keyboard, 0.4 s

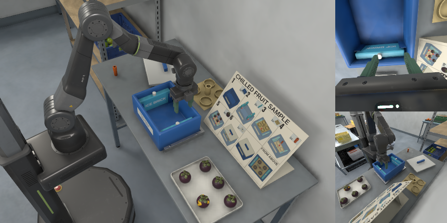R 69 958 891, 1 100 -2, 87 0 50, 60. Base. Camera 1130, 0 74 67, 100 0 0

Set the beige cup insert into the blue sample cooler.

> d49 f15 w82 q1
